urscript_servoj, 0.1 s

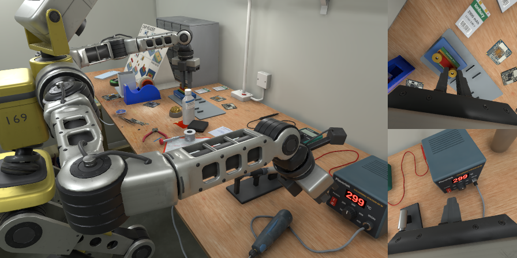R joints 104 97 -103 96 -99 52 12, 456 -562 69, 63 -11 -77, -17 -99 0, 0. L joints 88 34 -79 69 85 -99 69, 555 226 65, 0 0 -100, 57 -82 0, 19. Torso joints 229. Base. Camera 9 -834 460, 43 78 -46, 87 -49 -2
servoj([1.8149, 1.6874, -1.7981, 1.6840, -1.7316, 0.9059, 0.2145]) # right
rq_move(255) # right
servoj([1.5424, 0.5893, -1.3739, 1.2012, 1.4846, -1.7265, 1.2070]) # left
rq_move(211) # left
set_torso([0.229])
set_base([0.000, 0.000, 0.0000])

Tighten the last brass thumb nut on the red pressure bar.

servoj([1.5451, 0.5883, -1.3782, 1.1976, 1.4891, -1.7259, 0.7125]) # left
rq_move(225) # left
set_base([0.000, 0.000, 0.0001])
